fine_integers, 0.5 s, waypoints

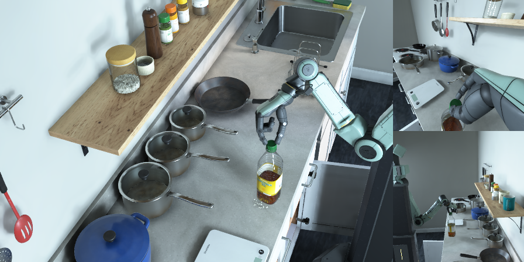R 186 -457 291, 42 20 -88, 43 -90 0, 9, tips 23 37 149, 21 78 150, 8 52 89, -13 48 80. Camera 1346 -136 1429, -66 -34 -67, -41 91 -6
18614,-45747,29138,-28765,-6495,-7136,870,2277,3706,14860,2073,7757,14995,837,5216,8915,-1342,4827,7952

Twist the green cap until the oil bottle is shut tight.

18861,-45441,28312,-30853,4221,-7672,1010,1606,3492,14825,2054,7622,15003,831,5227,8887,-1344,4849,7986
